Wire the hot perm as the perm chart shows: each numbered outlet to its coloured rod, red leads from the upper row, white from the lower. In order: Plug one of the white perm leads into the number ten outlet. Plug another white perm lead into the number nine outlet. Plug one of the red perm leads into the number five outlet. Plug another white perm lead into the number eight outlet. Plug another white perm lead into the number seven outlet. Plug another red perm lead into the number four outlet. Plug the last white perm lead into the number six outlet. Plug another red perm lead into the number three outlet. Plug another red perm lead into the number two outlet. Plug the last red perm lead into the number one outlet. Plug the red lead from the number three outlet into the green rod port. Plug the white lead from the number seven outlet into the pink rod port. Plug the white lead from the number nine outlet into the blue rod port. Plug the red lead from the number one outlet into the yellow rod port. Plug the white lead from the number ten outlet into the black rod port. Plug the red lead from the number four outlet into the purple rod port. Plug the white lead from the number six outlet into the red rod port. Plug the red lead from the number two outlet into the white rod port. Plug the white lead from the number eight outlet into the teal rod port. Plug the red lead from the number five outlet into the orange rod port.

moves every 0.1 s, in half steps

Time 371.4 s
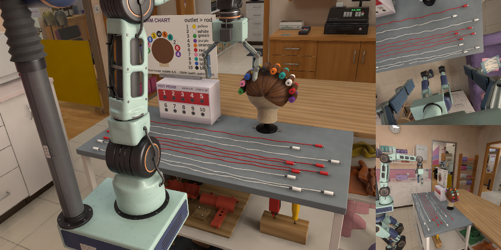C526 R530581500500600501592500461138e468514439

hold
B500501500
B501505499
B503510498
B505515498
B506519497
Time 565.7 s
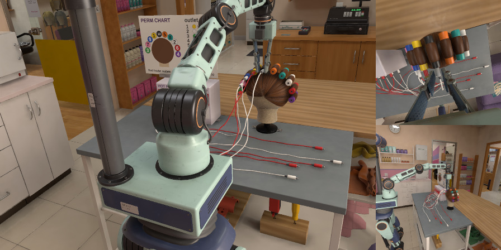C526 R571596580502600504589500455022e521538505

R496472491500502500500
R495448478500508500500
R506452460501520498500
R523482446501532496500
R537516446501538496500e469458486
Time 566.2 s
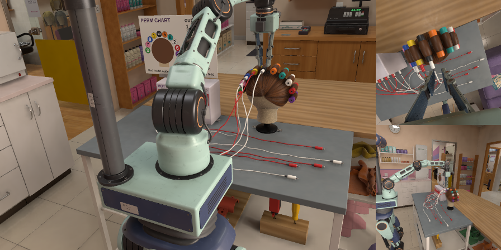C526 R573588573504600505582499443022e516527501

R543540454499538498500e483488495
R547554463499538496500
R548560465499538496500
R547560465501538496500
R546562467501538496500
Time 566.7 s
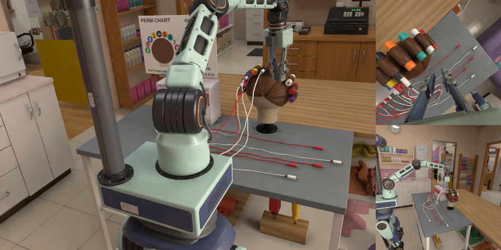C526 R584600562508600503559498419022e514527501

R546562469501538496500
R546564469499538496500
R545566471499538496500
R544564472501538496500
R544564472501538496500
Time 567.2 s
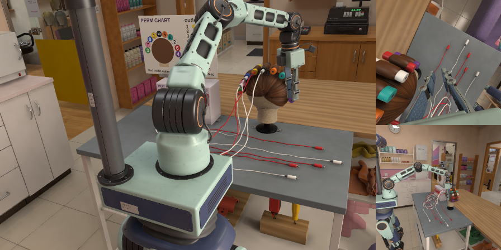C526 R598619554512599500523497403022e519534504

R545566471501538496500e519544515
R544568474501538496500
R542566474501538496500
R542566476501538496500
R542568476501538496500
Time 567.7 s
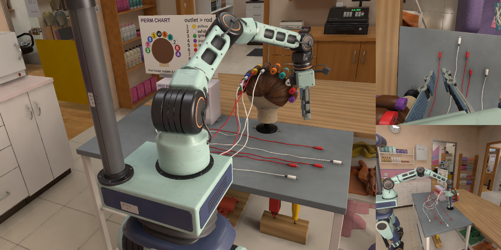C526 R610637546514599496486498401022e526548507

R539570477501538496500
R537568479502536494500
R532564481501532496500
R524558486503526497500
R517546490502516499500
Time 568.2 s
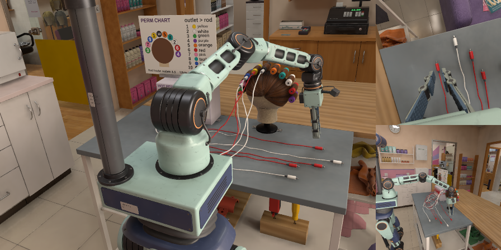C526 R619656541515599492455499410022e535562507

R507532496501506498500
R504518499501502498500
hold
hold
hold
hold
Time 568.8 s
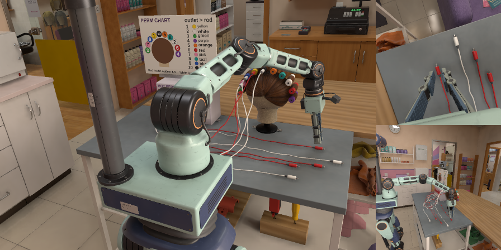C526 R621660540515598492453500412022e536565506

R500514500
R500528500500498500500
R500532500
R499524502500498500500
R499520502
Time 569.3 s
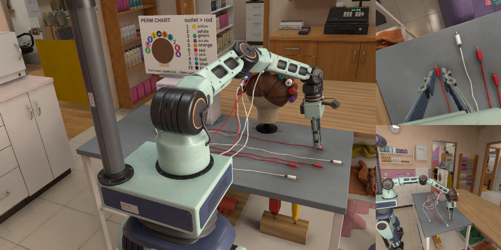C526 R621666541515598492454500411022e537569506

R500518500
R500512500
R500508500
hold
hold
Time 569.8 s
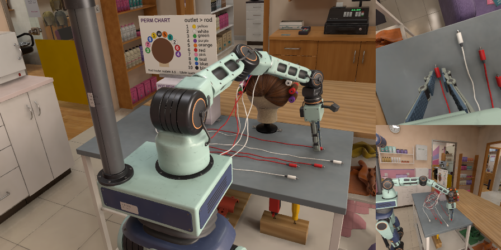C526 R621669541516598492454500411022e538571506

hold
R498504499500500500478
hold
hold
hold
hold
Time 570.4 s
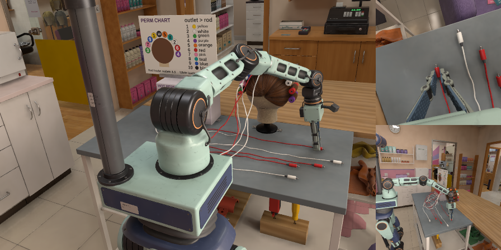C526 R620669541516598492454500411012e537570506

hold
hold
hold
R498482499499494502500e491490502
R496460501499484502500
R493450504500474500500
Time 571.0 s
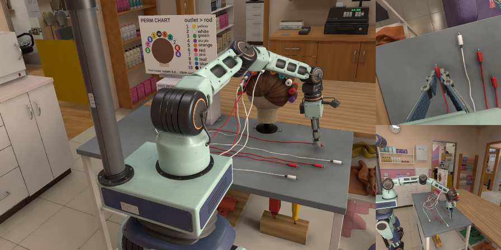C526 R620663541516599494462500408012e536567507

R489458501500468500500
R485464502500464500500
R483464502498464499500
R481464503498464501500
R478466505499464502500
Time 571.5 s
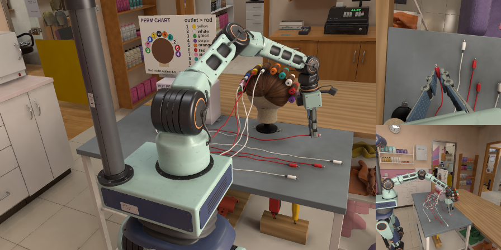C526 R615653541517599499495500400012e530554507

R476468504500462500500
R472470503500462500500
R470470504499464502500e481458493
R470472504499464502500e479460492
R470474504500464500500e480460491
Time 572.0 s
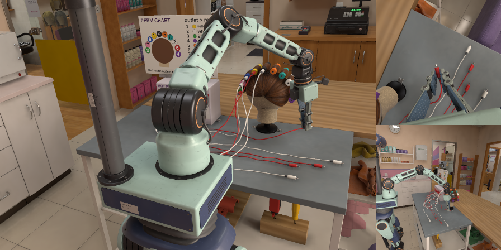C526 R608645542516599505530500405012e525541505

R468476504500464500500e483460487
R465476505499462502500e486460484
R467478506499462502500e488462482
R465480505499464502500e488466484
R465478505500464500500
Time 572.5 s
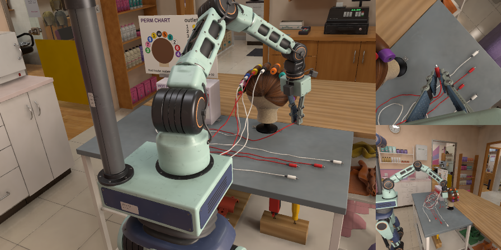C526 R598639544514599511561500421012e521530501

R465480505500464500500
R466480503499464502500
R464482503499464502500
R466480503500464500500
R470482504500468500500
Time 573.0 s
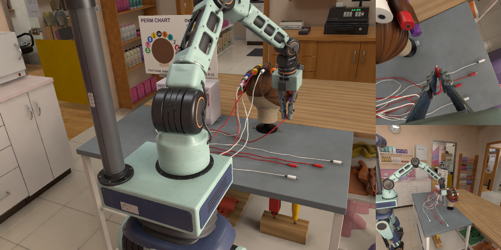C526 R589634545510598515584500446012e518521496

R476484504499476502500
R482482504499484502500
R485480502
R490488499500498500500
hold
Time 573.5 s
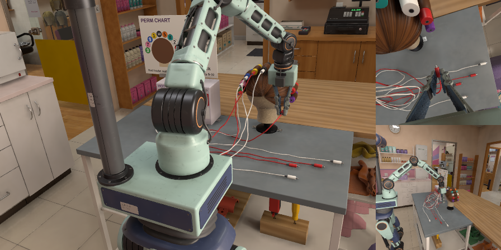C526 R585630545508599515589500455012e516517493

hold
hold
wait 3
R519492524
R537484547
R545486557
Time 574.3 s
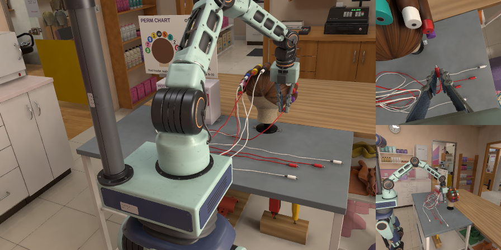C526 R588628550507599515589500455012e519521495

R540490558
R530496551e522544520
R521500539e515534514
R515500529e513524507
R511498520e509518506
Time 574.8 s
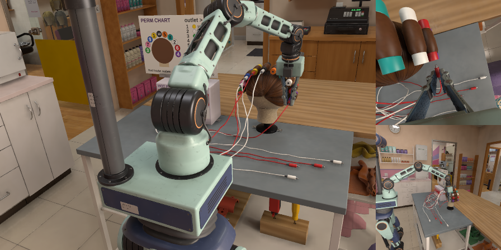C526 R596627562508599515589500455012e525532500

R509500515502500501500
R507500514
R507498512502500499500
R508498517505500497500
R511498521
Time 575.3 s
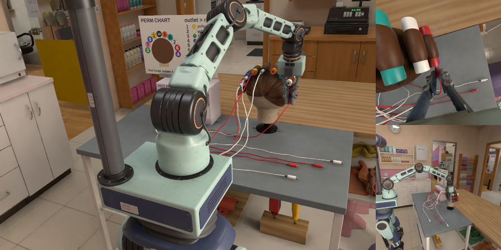C526 R597627565507599515589500455012e527535501

R510492525
hold
hold
hold
hold
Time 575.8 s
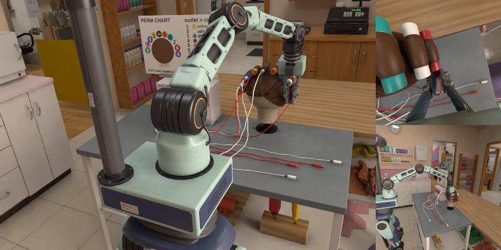C526 R599628567507599515589500455012e528538502

R502496507
R501498504502500499510
R501498502
hold
R500500500500498500500
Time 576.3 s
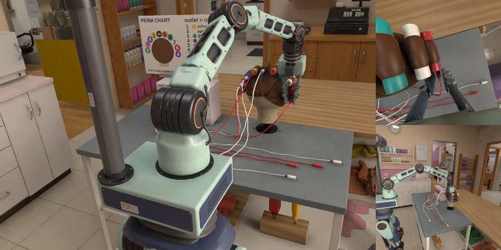C526 R599627567508598516589500455022e528537502

hold
R500502500500500500500
hold
hold
hold
R496472491500504500500
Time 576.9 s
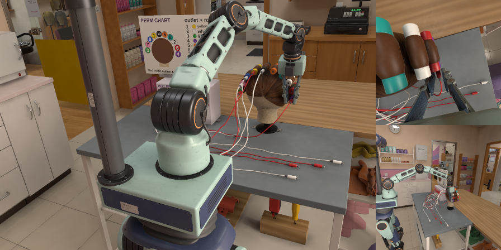C526 R599628567508598516589500455022e528537502

R492446477500508500500
R485440463500520500500
R480456449498532499500
R480480441498536499500
R480498433498538499500e454460488
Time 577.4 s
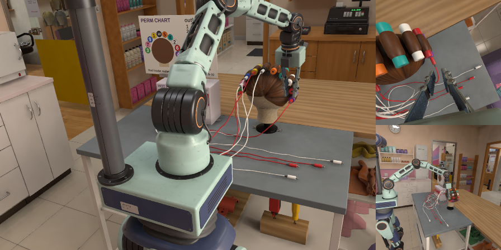C526 R595616556511598514578500437022e519523497

R481514431498538501500e459470491
R480522433498538501500e465476493
R484528434498538499500
R484532436498538499500
R483536438498538501500
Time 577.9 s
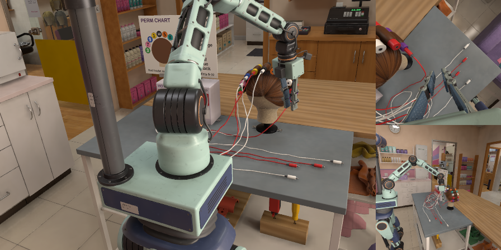C526 R590622537515598509550500413022e509516494

R485536438498538501500
R485538438498538499500
R485538438500538500500
R485540438500538500500
R487542439498538499500e486512513
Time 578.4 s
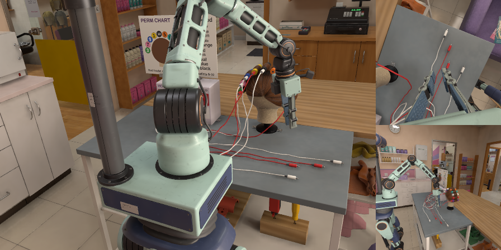C526 R586632522517598504519501402022e505515494

R484544442498538499500e490516516
R486544445498538499500e496516515
R488546443499538502500e502518515
R488548443499538502500
R487550447498538499500
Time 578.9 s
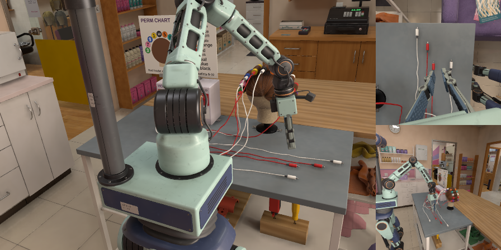C526 R582646505517599497479500402022e505520498

R487552449498536499500
R490548458500532500500
R493546465500526500500
R495540480500516500500
R497532489
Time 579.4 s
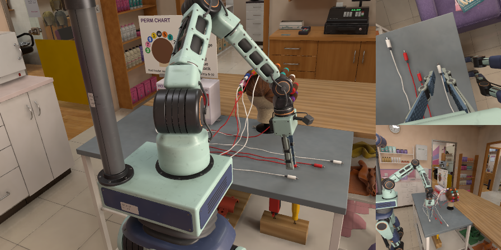C526 R580659494515599492454500411022e509526502

R499516496
R499504498500500500500
hold
hold
hold
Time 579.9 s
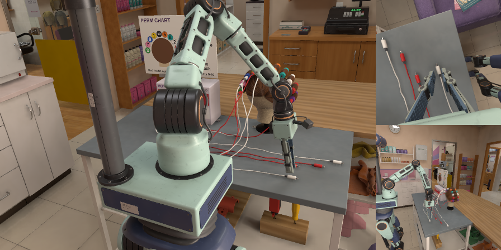C526 R580661494515599492453500412022e510527502

R498514499
R498528499500498500500
R498530499
R498524499500498500500
R498520499
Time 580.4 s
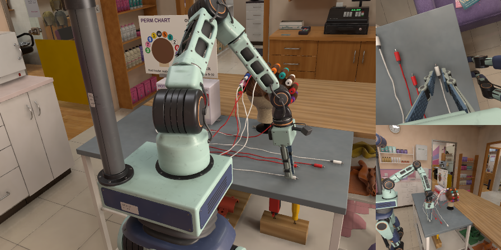C526 R579667493515598492455500411022e514530503

R499518502
R499514502
R500508500
R501506498
hold
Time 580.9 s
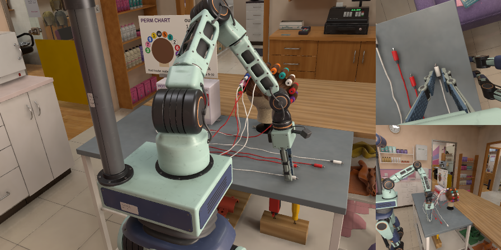C526 R579669494516598492455500411022e515531504

hold
R500506500500500500490
R500506500500500500490
R500504500500500500490
R501504498498500499492
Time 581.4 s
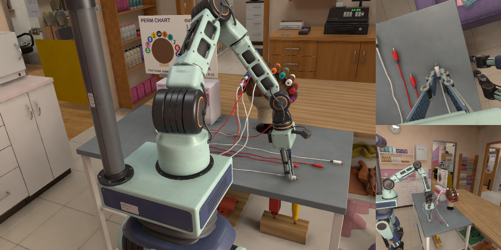C526 R579669494516599493455501411013e516531503

R501504498498500499494
R501504498499500502494
R501504498499500502494
hold
hold
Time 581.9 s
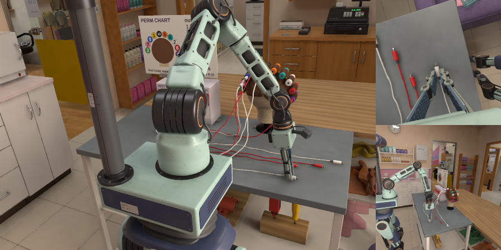C526 R579670494515599492455500411012e516531504

hold
R499478502500492500500
R500454506500484500500e476470490
R503444513500476500500
R504448518498468499500
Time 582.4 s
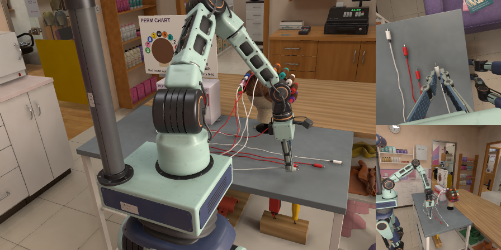C526 R580660496516599495468500405012e512526501

R504450524500464500500
R503452530500462500500
R503456534500464500500
R504458538500464500500
R504460538500464500500
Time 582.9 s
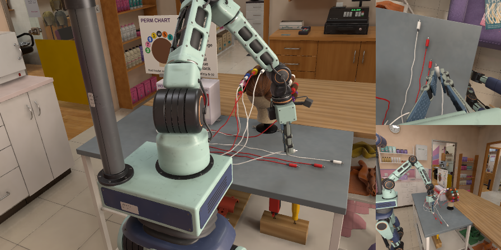C526 R580648505517598501503500400012e509517495

R506462541500464500500
R505466543500464500500
R505466545500462500500
R505468545500464500500
R506470547502464501500
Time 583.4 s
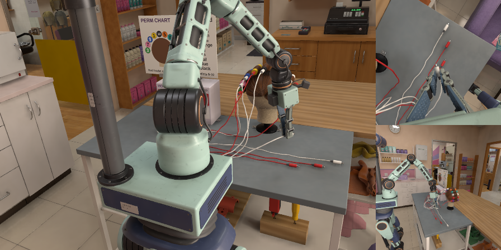C526 R582638517516598506537500407012e508512491

R506472549501464502500
R504472549500462500500
R504472549500462500500e504500499
R504474549502464501500
R505476551502464501500
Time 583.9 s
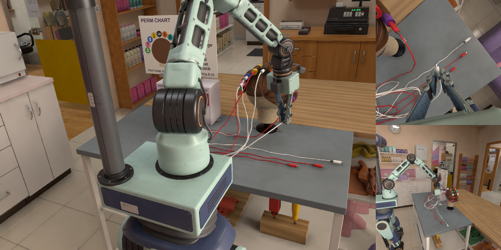C526 R583631529513599511564500423012e510511490

R505474551502464501500
R504474547500464500500
R505474545500464500500
R504476540502470501500
R504478532502476501500
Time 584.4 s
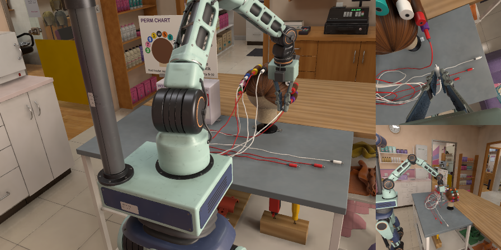C526 R584624541509599515586500448012e514513489

R502476525502484501500
R502478517
R500486508500498500500
hold
hold
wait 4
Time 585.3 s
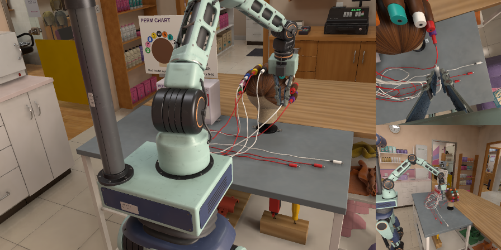C526 R584620545507599516589500455012e515513489

R514496516
R529492532
R536492545
R535494547
R529496545
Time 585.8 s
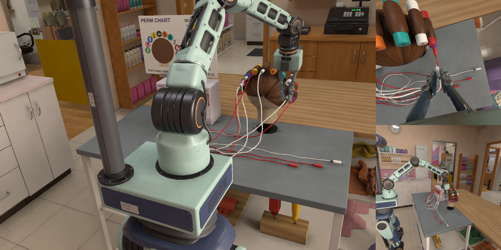C526 R591618554507599515589500455012e520520494

R525498540
R518500534
R516500527
R511500520
R508500517
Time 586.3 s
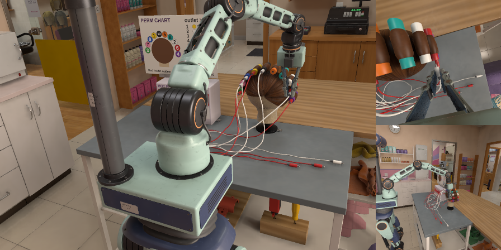C526 R596618562507599515589500455012e526528498

R506500516
R509500515
R509500513502500499500
R508498519
R509498521505500497500
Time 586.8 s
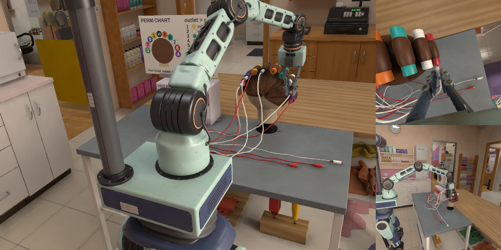C526 R598618565507599515589500455012e528532499

R510498523
hold
hold
R504498509502500499500
R501500504500500500510
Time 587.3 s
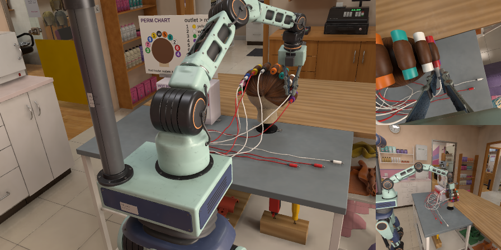C526 R598618566507599515589500455012e529533499

R501500502
hold
hold
hold
hold
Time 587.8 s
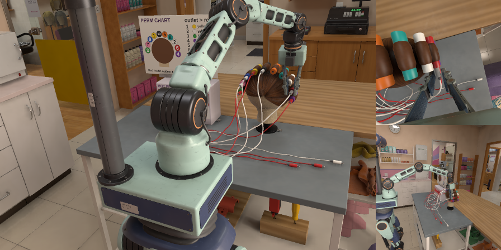C526 R598618566507599515589500455022e529533499

R496472493500502500500e486484496
R493446480500508500500e474466489
R491444464500520500500
R494460453500530500500
R498486444498536499500
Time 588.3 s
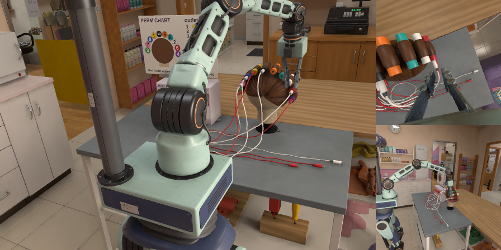C526 R597608559510598515582501443022e522524496

R504510439498536499500
R508528440498536499500
R509536442498538499500
R510540447498536499500
R511544449499536502500
